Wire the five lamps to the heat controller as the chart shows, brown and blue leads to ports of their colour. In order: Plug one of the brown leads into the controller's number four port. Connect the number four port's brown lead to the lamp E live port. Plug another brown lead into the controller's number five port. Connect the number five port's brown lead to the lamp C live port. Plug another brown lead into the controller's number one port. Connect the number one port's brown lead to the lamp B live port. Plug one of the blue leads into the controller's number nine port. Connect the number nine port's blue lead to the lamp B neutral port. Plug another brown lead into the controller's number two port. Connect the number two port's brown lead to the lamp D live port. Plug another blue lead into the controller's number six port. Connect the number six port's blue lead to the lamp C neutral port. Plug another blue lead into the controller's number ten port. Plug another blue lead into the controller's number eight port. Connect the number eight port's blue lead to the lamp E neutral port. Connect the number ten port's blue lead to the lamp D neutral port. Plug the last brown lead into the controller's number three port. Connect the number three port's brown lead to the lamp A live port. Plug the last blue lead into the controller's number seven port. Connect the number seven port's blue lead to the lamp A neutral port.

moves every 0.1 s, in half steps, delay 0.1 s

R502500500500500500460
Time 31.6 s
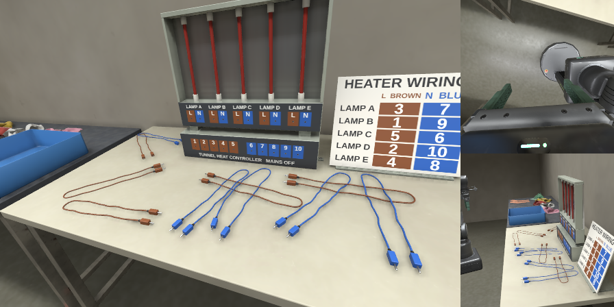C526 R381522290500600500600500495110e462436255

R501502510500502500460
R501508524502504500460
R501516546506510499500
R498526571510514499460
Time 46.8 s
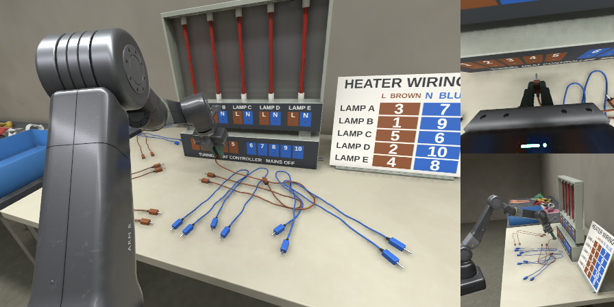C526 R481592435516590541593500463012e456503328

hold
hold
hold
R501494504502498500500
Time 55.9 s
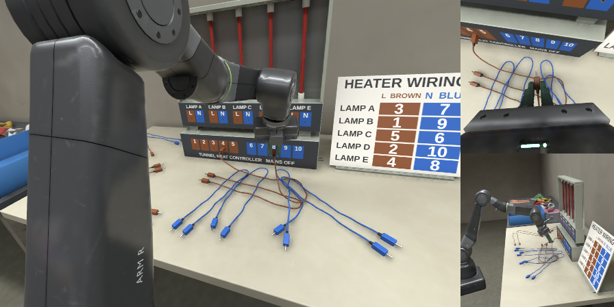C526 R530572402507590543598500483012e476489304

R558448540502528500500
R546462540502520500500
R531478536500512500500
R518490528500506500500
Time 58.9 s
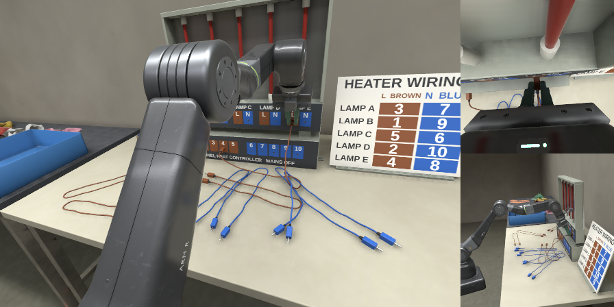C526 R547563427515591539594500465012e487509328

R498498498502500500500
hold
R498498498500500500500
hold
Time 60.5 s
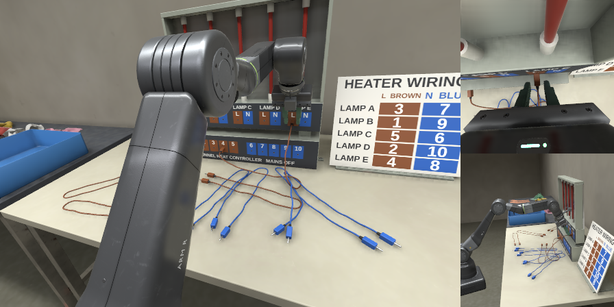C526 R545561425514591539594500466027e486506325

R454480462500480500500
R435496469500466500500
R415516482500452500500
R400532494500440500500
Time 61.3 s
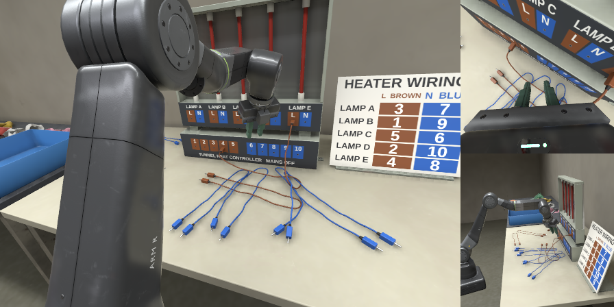C526 R510569418485591539593500536027e476495314

R393544501500434502500
R397544501500438502500
R411546499500448500500
R425544497500462500500
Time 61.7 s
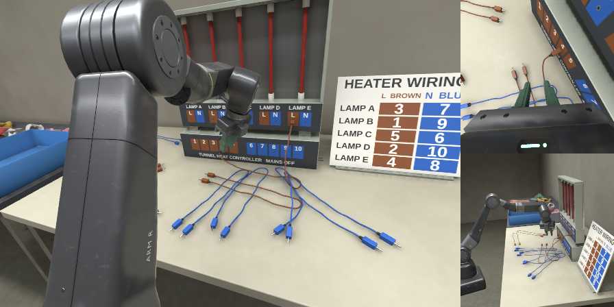C526 R487579419468591528565500576027e471498319

R447538495500476500500
R465530495500486500500
R479520495
R486514498500498500500
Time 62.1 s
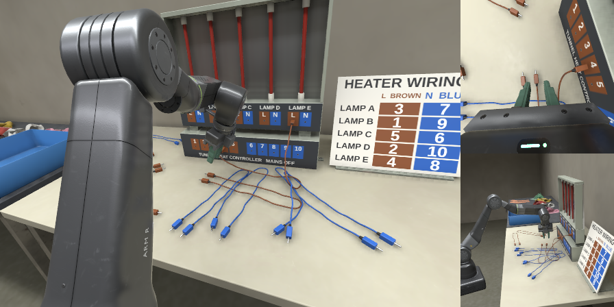C526 R476588418464591522552500586027e468500323

R492508497500498500500
R495504497
hold
hold
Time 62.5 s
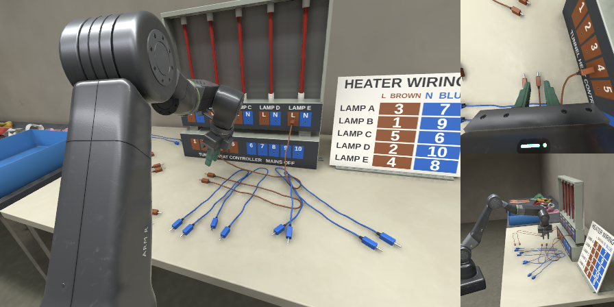C526 R475589418464591521551500586027e467500323

hold
hold
hold
R502500498
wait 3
R498508500
R498522500
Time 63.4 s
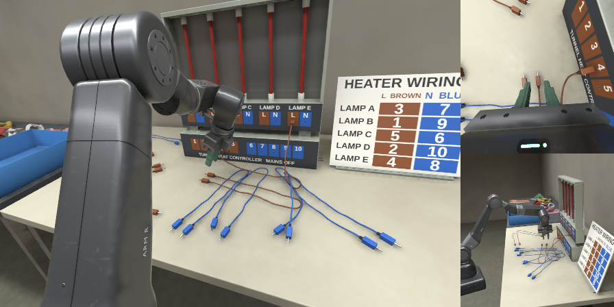C526 R475590418464591521551500586027e467500324

R498538500
R498546500
R496542501
R494532501
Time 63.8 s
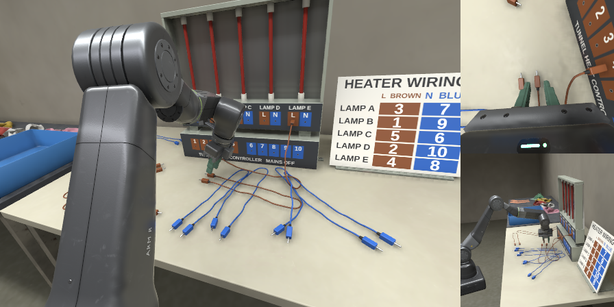C526 R475598418464591521551500586027e468503326

R496520501
R498512500
hold
hold
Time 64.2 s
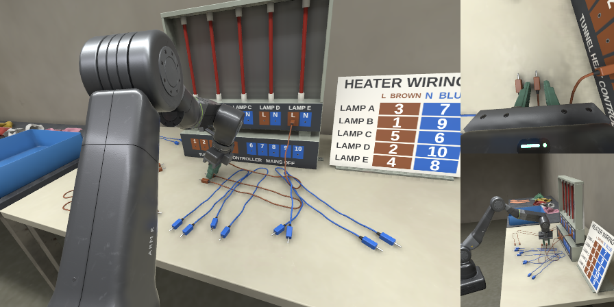C526 R474603419464591521551500586027e468504328

R500498498500498500473
hold
hold
hold
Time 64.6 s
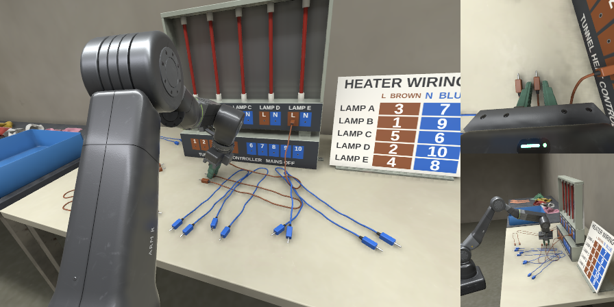C526 R474603419464591521550500587012e468505329

hold
hold
hold
hold
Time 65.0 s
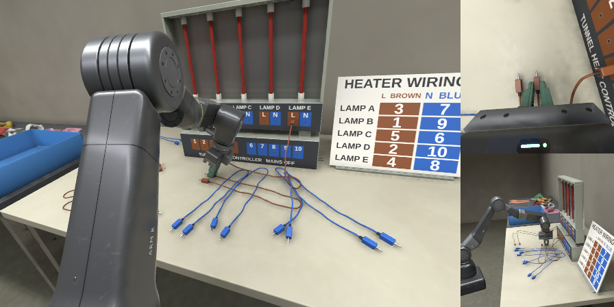C526 R474603419464591521550500587012e468505329

R500490498500502500500
R500476498500504500500
R502460498502512500500
R504448497502522500500
R509440493500536502500
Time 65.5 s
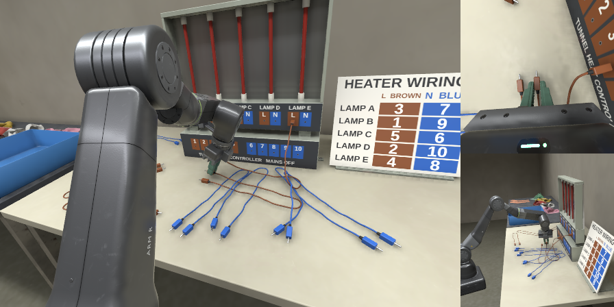C526 R474598419465591523554500584012e467502326

R515436492500548502500
R523440491500560500500
R527450490500568500500
R527468492500570500500
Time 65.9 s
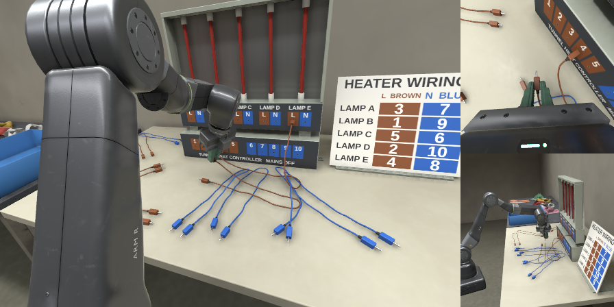C526 R478585417474590534581500559012e465494316

R526488498502572500500
R523512507502572500500
R520530515500568500500
R518538524500560500500
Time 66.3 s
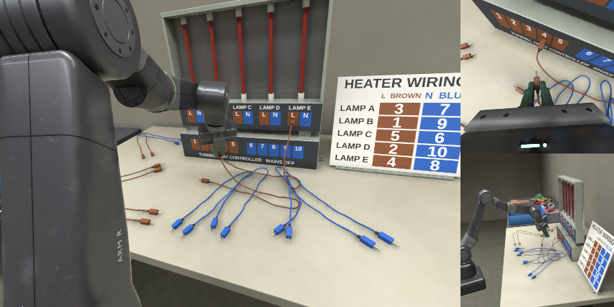C526 R484583418499590543600501502012e461492313

R516534528502550498500
R514522526502536498500
R511512523502522500500
R508506517500510500500
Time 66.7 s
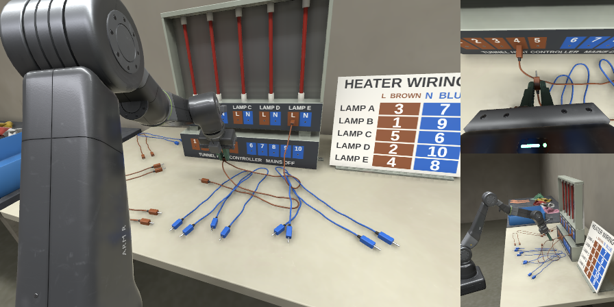C526 R488590424514590542595500469012e459497320

R504502514500506500500
R503498508
R501498504
hold
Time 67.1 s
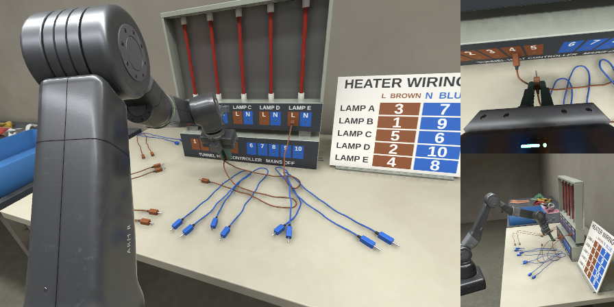C526 R489591427515590541594500465012e459498322

hold
hold
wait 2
R508500517
R515500534
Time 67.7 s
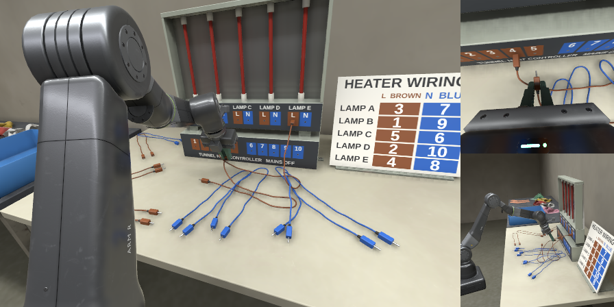C526 R489591427515590541594500465012e459498322

R513500536
R510496529502502500500
R509496519
R508498515
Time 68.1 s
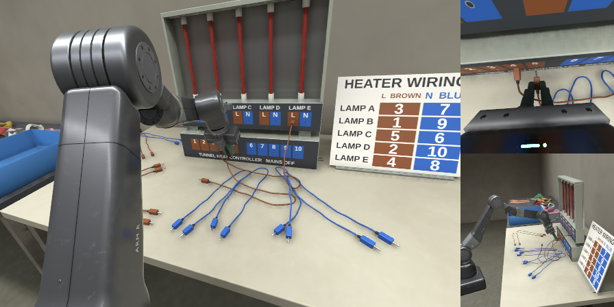C526 R492591435516590541593500465012e461503328

R507498517
R507498517
R509498519
R509500521
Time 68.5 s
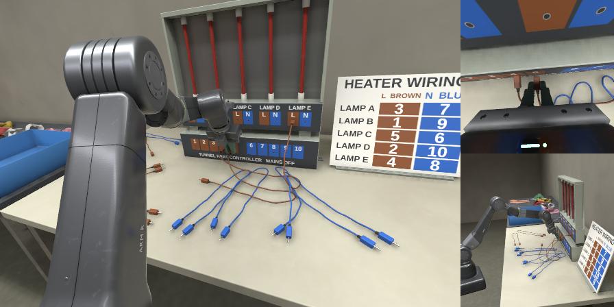C526 R493591438516590541593500464012e461506331

hold
hold
R503498504502498500500
R500498498500498500500
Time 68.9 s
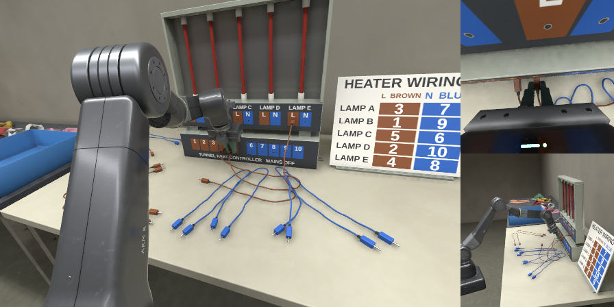C526 R494591439515590540593500464012e462507332

R499498496500500500500
hold
hold
hold
hold
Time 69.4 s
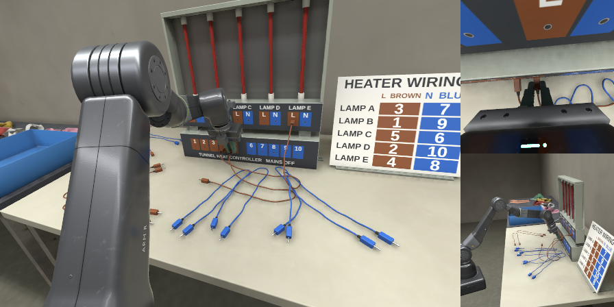C526 R494591439515591540594500465012e462507332

R500498498500500500515
hold
hold
hold
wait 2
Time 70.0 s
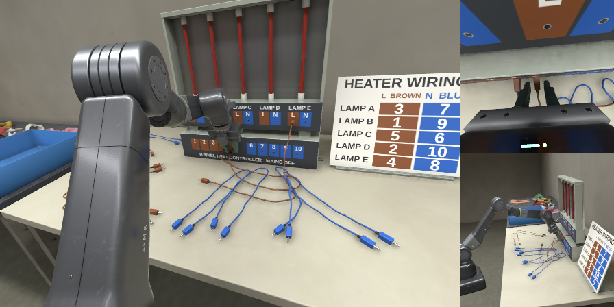C526 R494591439515591540594500465027e462507332

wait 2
R497492490
R493484481500496500500
R487472465500490500500
R483464454500484500500
R478460447500472500500
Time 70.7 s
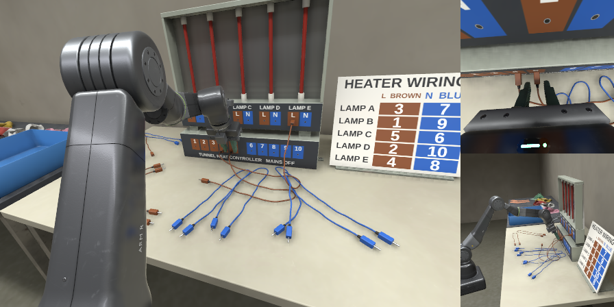C526 R492587434513591540595500470027e461501325

R478460443500456500500
R476460443500440500500
R476464447498430500500
R475474455498424500500
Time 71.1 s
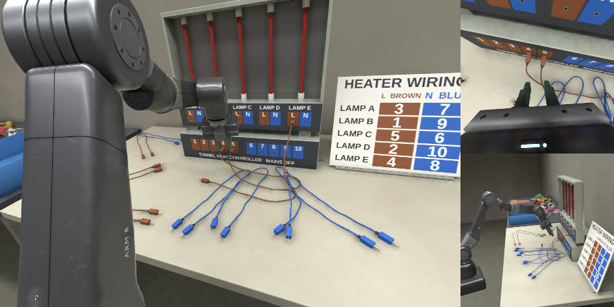C526 R487579423500590543600500501027e462493315

R472484462500422500500
R470500472500424500500
R467518482498428500500
R465536485498436502500
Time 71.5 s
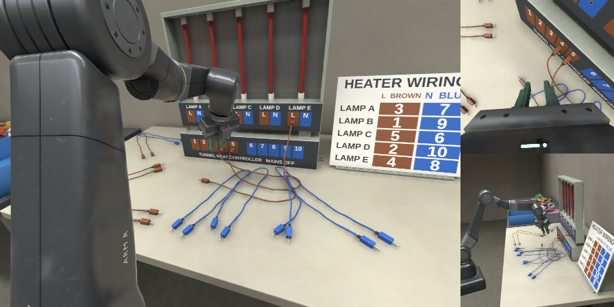C526 R481576415477591536583499556027e465491311

R467542482500448502500
R473538480500464500500
R479532481500478500500
R488524484500486500500
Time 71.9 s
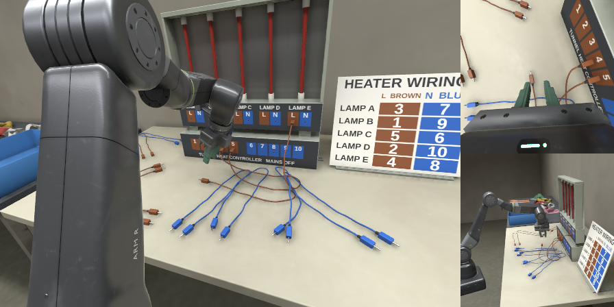C526 R474585411464591523553500585027e466495317

R492516487500492500500
R495508491
R495502495500498500500
R497500496
